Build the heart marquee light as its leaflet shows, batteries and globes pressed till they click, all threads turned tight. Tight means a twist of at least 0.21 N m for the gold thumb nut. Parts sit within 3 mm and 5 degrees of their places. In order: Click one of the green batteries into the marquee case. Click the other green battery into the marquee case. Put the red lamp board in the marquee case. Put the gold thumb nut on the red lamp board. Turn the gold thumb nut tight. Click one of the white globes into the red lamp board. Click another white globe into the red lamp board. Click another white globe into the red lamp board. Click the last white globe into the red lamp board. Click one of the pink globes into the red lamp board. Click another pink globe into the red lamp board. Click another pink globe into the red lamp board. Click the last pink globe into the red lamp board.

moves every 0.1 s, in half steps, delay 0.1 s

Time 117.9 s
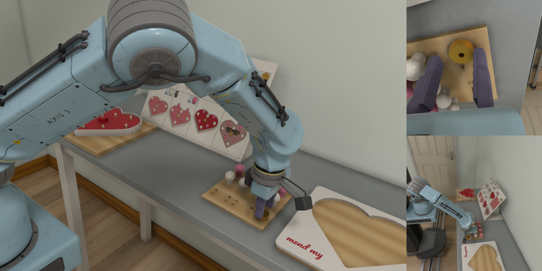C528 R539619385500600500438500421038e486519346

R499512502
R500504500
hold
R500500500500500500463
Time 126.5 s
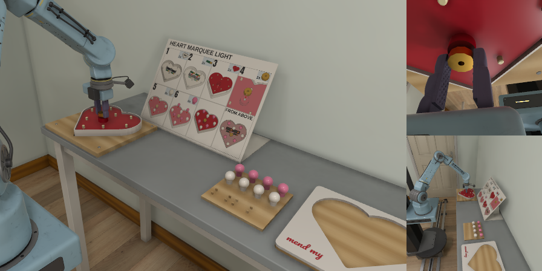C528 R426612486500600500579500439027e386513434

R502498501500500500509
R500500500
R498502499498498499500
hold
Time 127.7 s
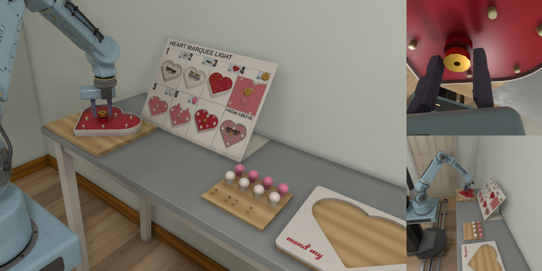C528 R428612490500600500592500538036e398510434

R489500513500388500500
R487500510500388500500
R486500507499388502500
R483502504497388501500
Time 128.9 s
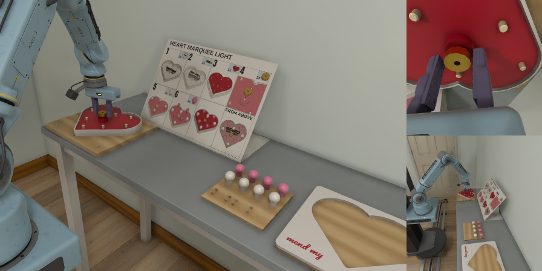C528 R420612489500600500402500519036e421507429

R500500483500390500500
R507500483500390500500
R508500484500388500500
R511500487500390500500
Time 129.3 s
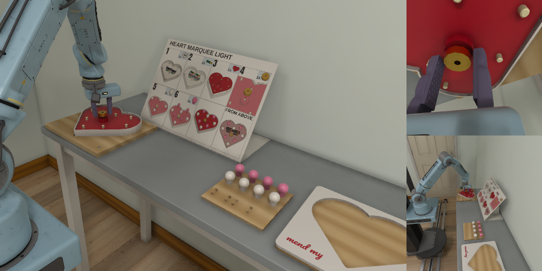C528 R420612486500600500421500439036e429506427

R513500490500390500500
R516500493499394502500
R516500498499394502500
R517500500500392500500
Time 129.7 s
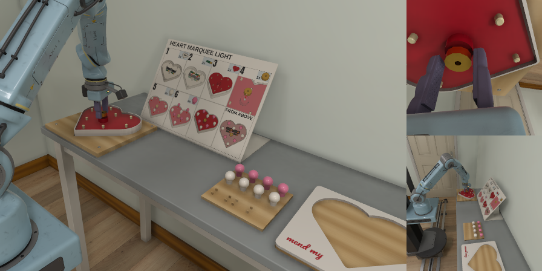C528 R424612484500600500502500400036e441509424

R516500504500394500500
R513500505500398500500
R512500509500404500500
R505500510499424502500e530522501
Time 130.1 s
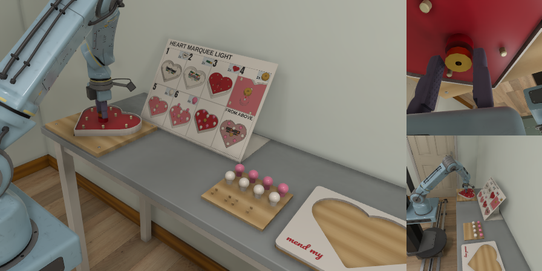C528 R427611485500600500572500430036e449512423

R501502509499446502464e522518504
R500500504500472500500e510508502
hold
hold
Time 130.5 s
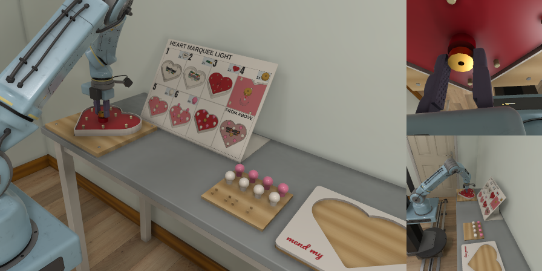C528 R427612486500600500587500451027e452515424

R500500500
hold
R500500500500510500500
R497500497500534500500
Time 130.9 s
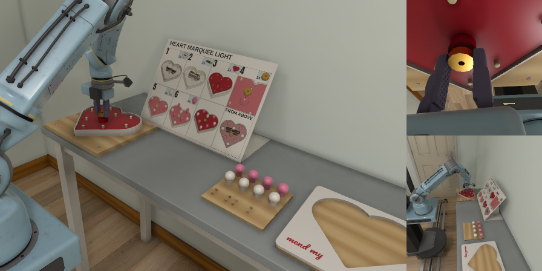C528 R427612486500600500587500450027e451515424

R496500494500560500500
R492500493500582500500
R490500494500598500500
R489500496500602500500
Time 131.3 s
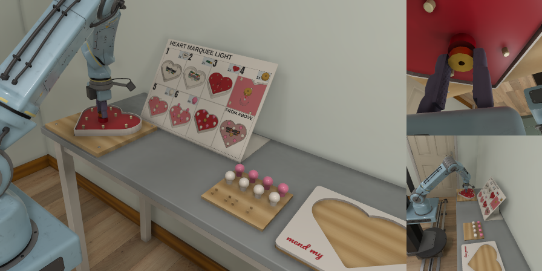C528 R426612485500600500551500414027e448512424

R487500499500604500500
R487500501498606499500
R486500503498608499500
R489502506501610498500
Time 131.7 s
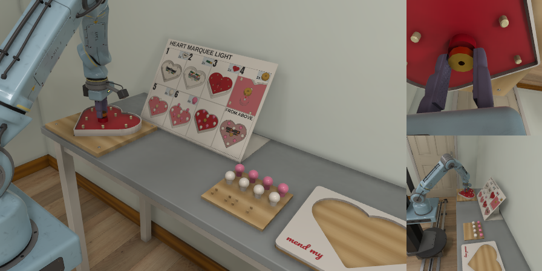C528 R423612485500600500474500403027e440509425

R490502509501610498500
R491502512500612500500
R495502513500612500500
R497502514500612500500
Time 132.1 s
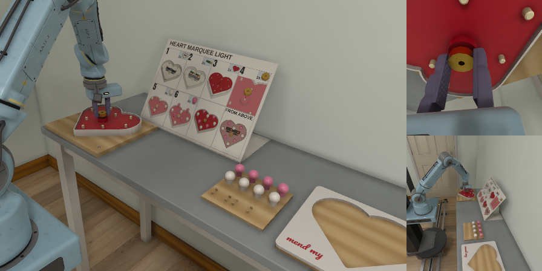C528 R421612487500600500411500455027e430507427

R500502515500610500500
R503502514501612498500
R507502516501612498500
R510502513500610500500
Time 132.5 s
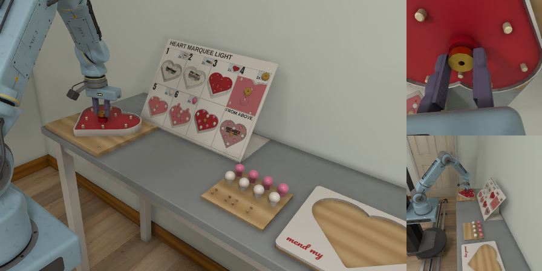C528 R420612490500600500407500537027e421506429

R513502511500612500500
R513502510501612498500e472506511
R515502506501612498500
R516502504500610500500
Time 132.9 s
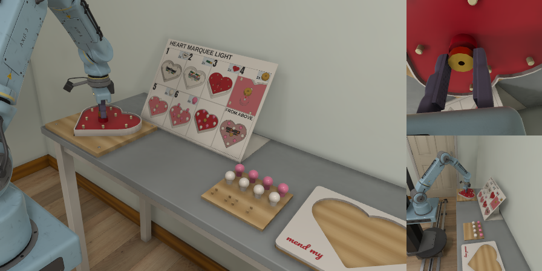C528 R423612491500600500468500595027e414507431

R517502500500610500500
R516502498501612498500
R516502493501612498500
R514502493501610498500
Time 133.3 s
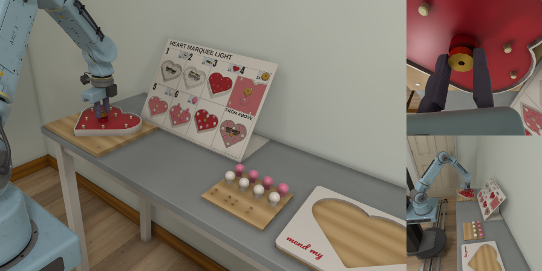C528 R426612491499600500559500581027e405509433

R511502489501610498500
R510502487501612498500
R506502485501612498500
R503502486501612498500
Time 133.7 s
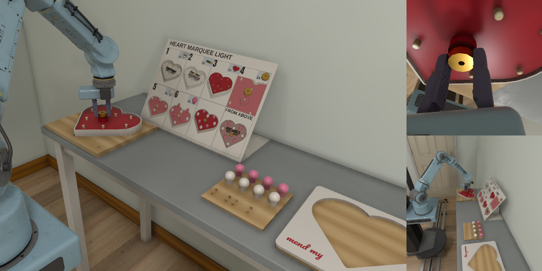C528 R427612489499600500600501509027e396510434

R501500486499610497500
R498500488499594497500
R498500493501568498500
R500500496501538498500
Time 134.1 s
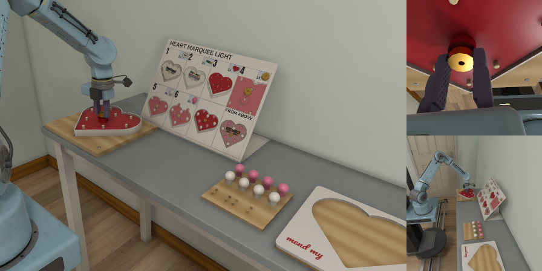C528 R426612486499600500585501448027e388513435

hold
hold
R503500499498500499510
R503500499498500499509
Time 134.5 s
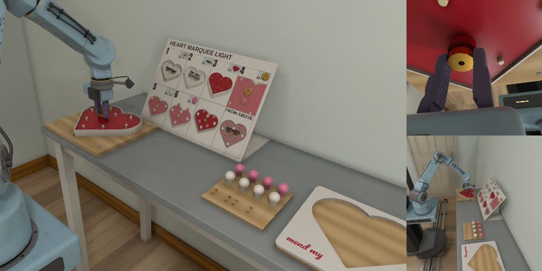C528 R426612486499600500579501439027e385514435

hold
hold
R498502499500498500500
R504502501500476500500
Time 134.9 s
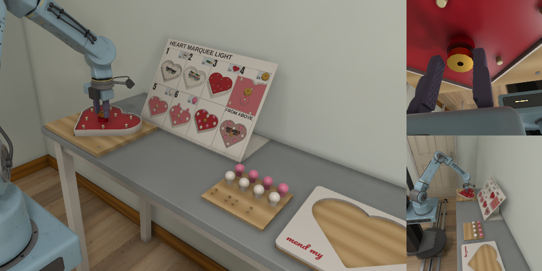C528 R427612486500600500579500439036e385514435

R507500503500448500500
R510500508500422500500
R506500513500400500500
R502500516499392502500
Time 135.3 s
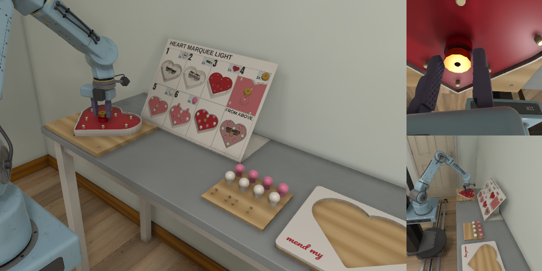C528 R428612487500600500598500480036e390512434

R500498517497388501500
R496498516500390500500
R492500516499390502500
R489500513497390501500
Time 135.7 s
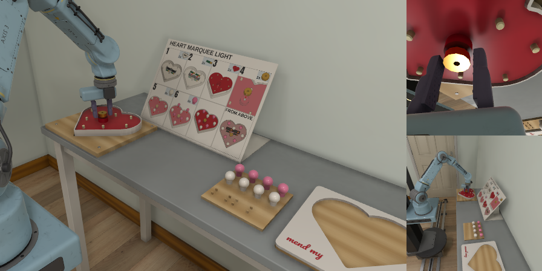C528 R427612491500600500579500561036e400510434

R487500512500390500500
R484500507500388500500
R484500502497388501500
R483500500497390501500
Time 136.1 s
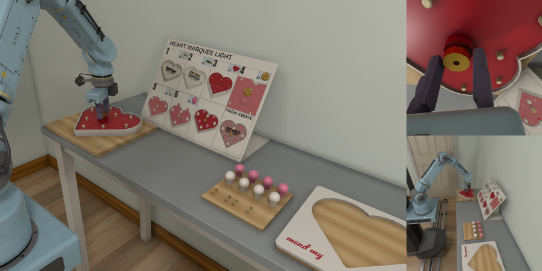C528 R425612493500600500507500600036e408509433

R482500497499388502500
R483500493499390502500
R487500490500390500500
R490500487500390500500
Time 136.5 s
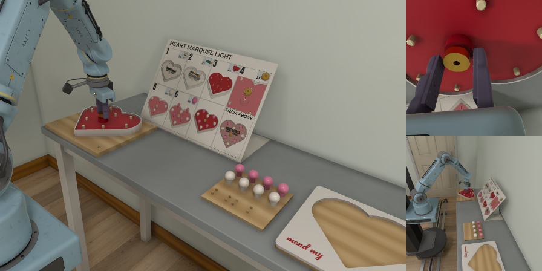C528 R421612491500600500422500563036e417507431

R493500484500390500500
R496500483499390502500
R498498484499390502500
R502500484500388500500
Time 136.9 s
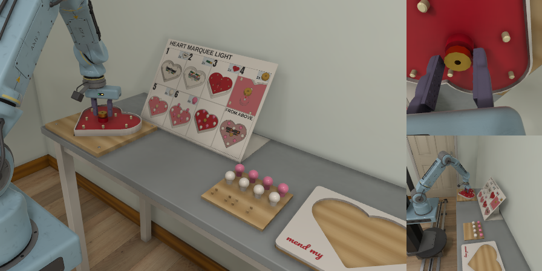C528 R419612488500600500400500494036e423507429

R507500483500388500500
R508500486500390500500
R511500487500390500500
R513500490499392502500
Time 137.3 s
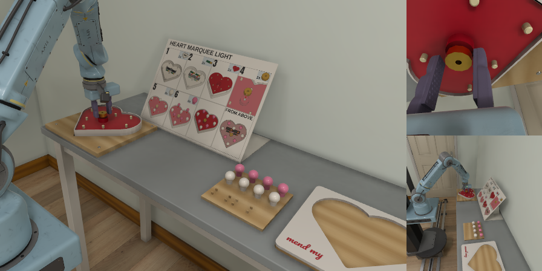C528 R421612485500600500439500421036e432507426

R515500495499394502500
R516500498500394500500
R517500500500394500500
R516500504500396500500
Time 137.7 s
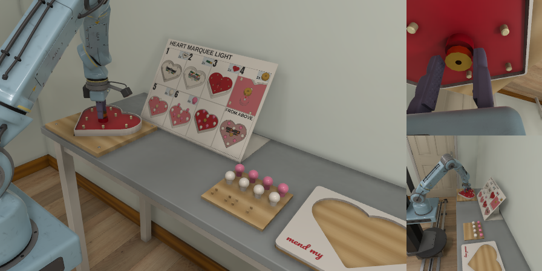C528 R424612484500600500516500401036e441509424

R514500508499396502500
R510500508499406502500
R505500510500426500500
R501500509500450500464
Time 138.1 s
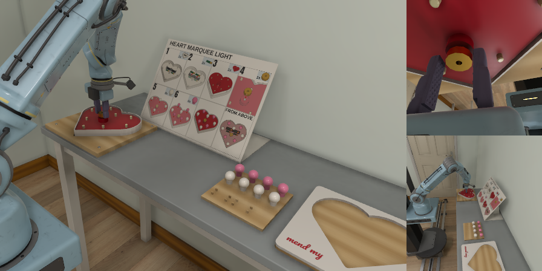C528 R427612485500600500578500438036e449513424

R499500504500478500500
hold
hold
R500500500
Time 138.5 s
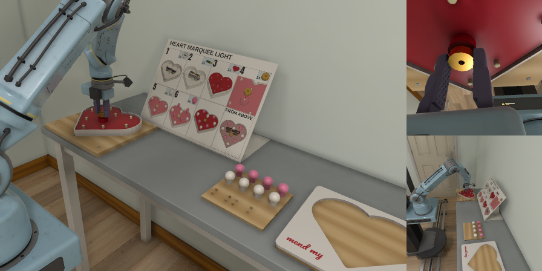C528 R427612486500600500587500451027e450514424

hold
R501500498500514500500
R497500497500540500500
R494500493500566500500
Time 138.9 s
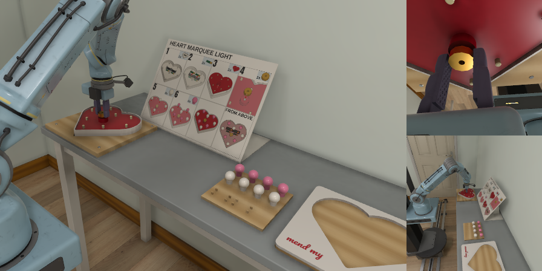C528 R427612486500600500583500444027e450514424

R491500494500586500500e478488500
R490500494500598500500
R489500496500606500500
R487500499500606500500
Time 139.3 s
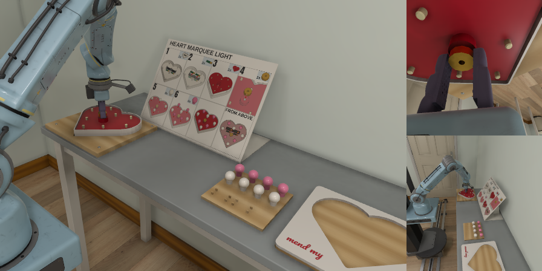C528 R425612485500600500530500405026e445511424

R487502501501606498500
R488502504499606497500
R489500506498608499500
R490502509500610500500
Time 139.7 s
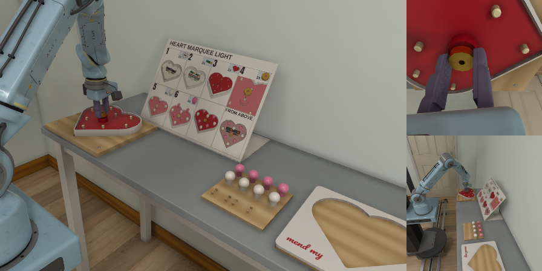C528 R422612485500600500451500413026e436508425

R491502512500610500500
R495502513500610500500
R497502514500610500500
R500502515500612500500
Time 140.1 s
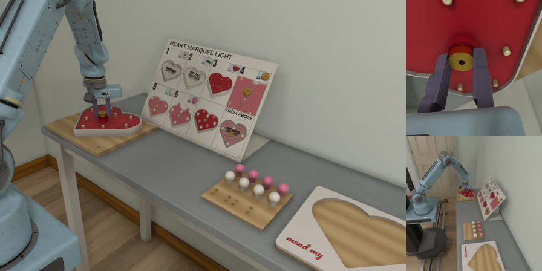C528 R420612488500600500402500479026e427506427

R502502516501612498500
R507502516501612498500
R510502513500612500500
R513502511500612500500
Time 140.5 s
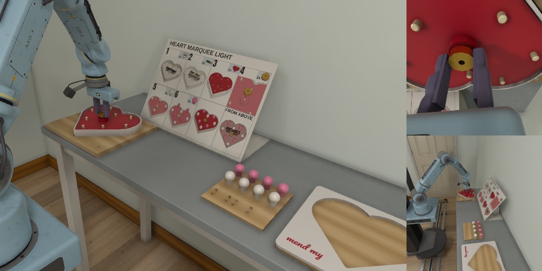C528 R421612490500600500420500560027e419507430

R513502510501610498500
R515502506501610498500
R516502504501612498500
R517502500501612498500e471506508
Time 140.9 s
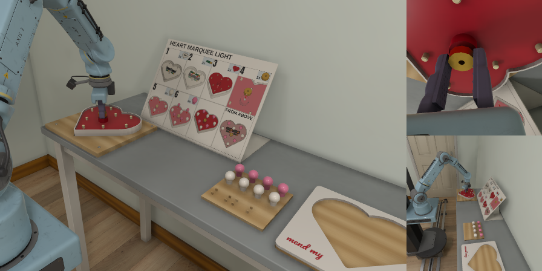C528 R424612492500600500502500600027e409508432

R516502498501614498500
R516502493501614498500
R514502493501612498500
R511502489501612498500
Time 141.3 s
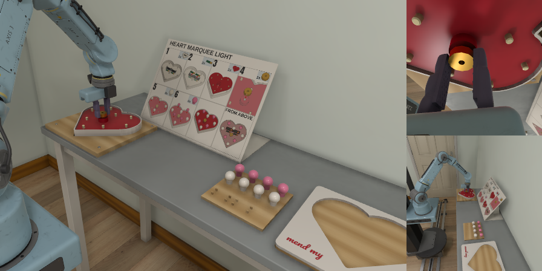C528 R426612491499600500570501571027e404509433

R509502488501610498500
R506502485501612498500
R503500486501612496500
R501500487501608496500
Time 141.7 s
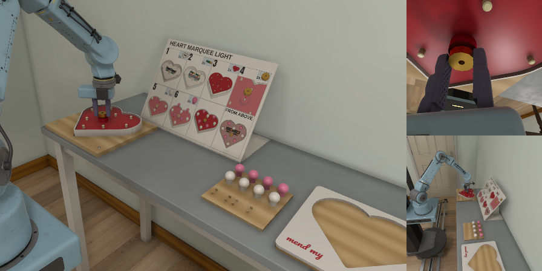C528 R427612488499600500600501495027e394511434

R498500488501590498500
R498500493501562498500
R500500496499534497500
hold
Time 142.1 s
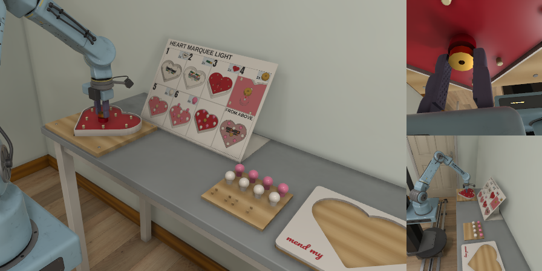C528 R426612486500600501580501440027e385514435

hold
R503500499500500500510
R503500499500500500509
hold
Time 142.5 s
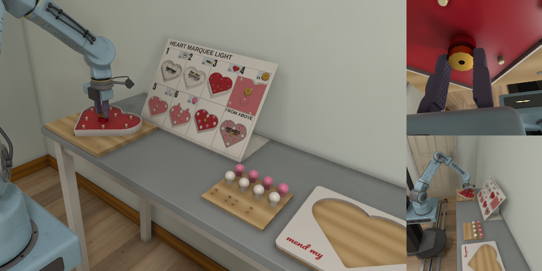C528 R427612486500600501578501438033e385514435

hold
R500502500498494499500
R504502501498470499500
R509500504500442500500
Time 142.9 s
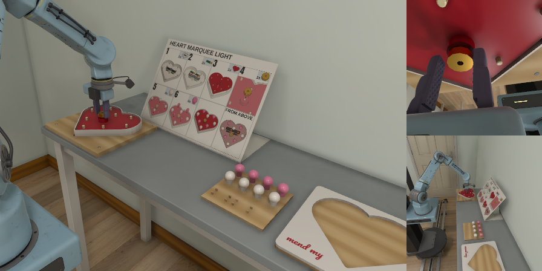C528 R427612486500600500584500446036e386514435

R510500508499416502500e550482494
R505500515499396502500e555484496
R502500518500390500500e551488496
R498500516500390500500
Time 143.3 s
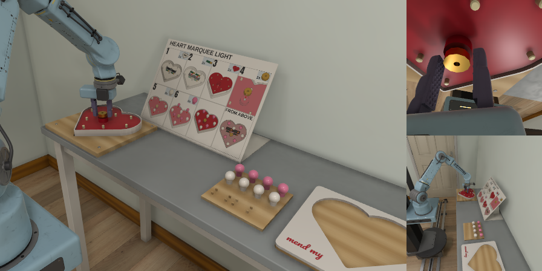C528 R428612488500600500600500505036e394511434

R494500515497388501500
R492500516497388501500
R489500513499388502500
R486498509499390502500
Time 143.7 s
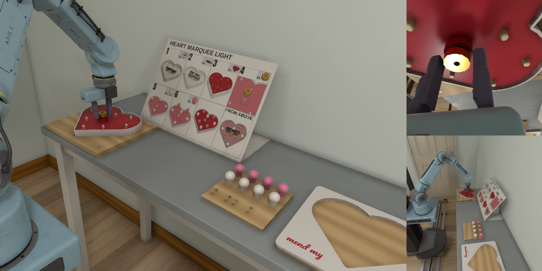C528 R427612492500600500561500579036e403510434

R484498507500390500500
R483500504500388500500
R484502498497390501500
R483500495497390501500
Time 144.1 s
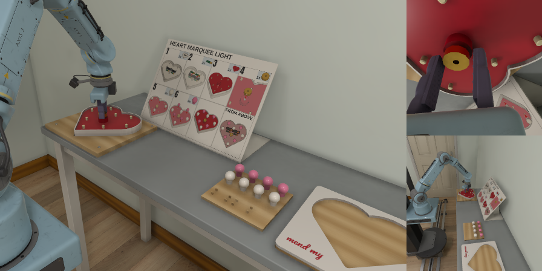C528 R423612493500600500472500596036e412508432

R484500492500388500500
R487500489500390500500
R490500487499390502500
R493500486499390502500
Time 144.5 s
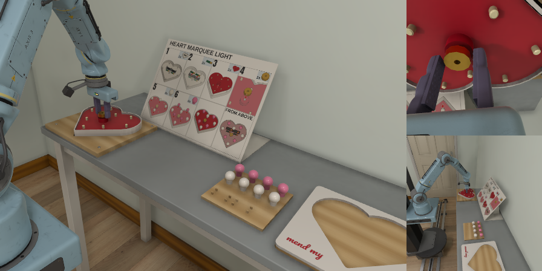C528 R420612491500600500414500551036e417507430

R496498483500388500500
R498498482500390500500
R502500484499388502500
R508500486499388502500
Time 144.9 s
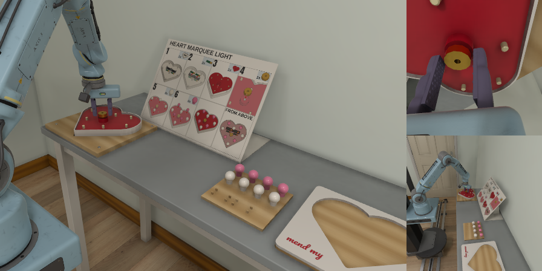C528 R420612487500600500405500469036e425506428

R510502487500390500500
R511500487500390500500
R514500491500392500500
R515500495499392502500
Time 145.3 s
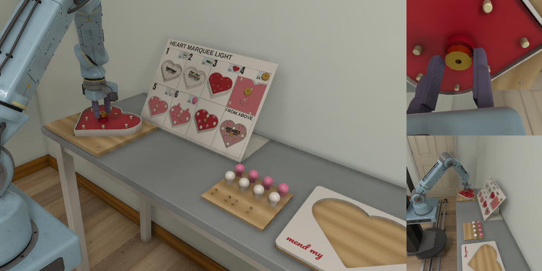C528 R422612484500600500460500408036e435507425

R516500498499394502500
R516500502500394500500
R516498504500396500500
R514500508499398502500
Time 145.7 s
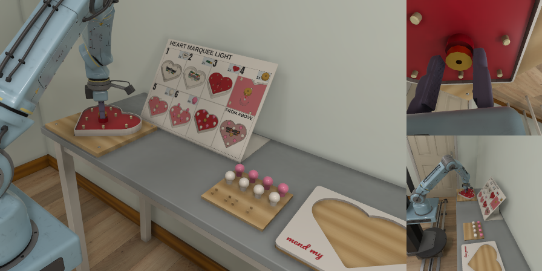C528 R425612484501600500540500408036e444510424

R510500508499410502500
R503500510500430500464
R499500508500456500500
hold
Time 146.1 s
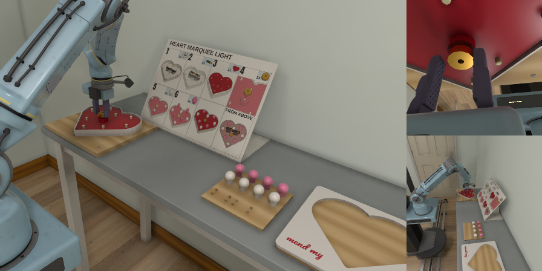C528 R427611486500600500586500450028e450514424

hold
hold
R498502499500518500500
R497502497500544500500
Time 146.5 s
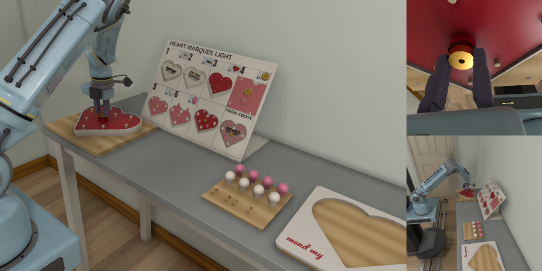C528 R427611486500600500584500446027e450514424

R494502493500570500500e471482502
R492502493500592500500e458476503
R490502494501604498500
R488502497501606498500
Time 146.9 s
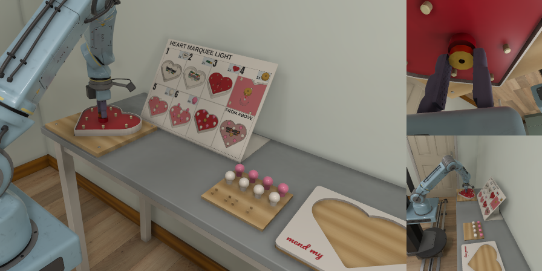C528 R425611485500600500544500410027e445511424

R487502499500608500500
R486502503500610500500
R487502506498610499500
R488502508498610499500
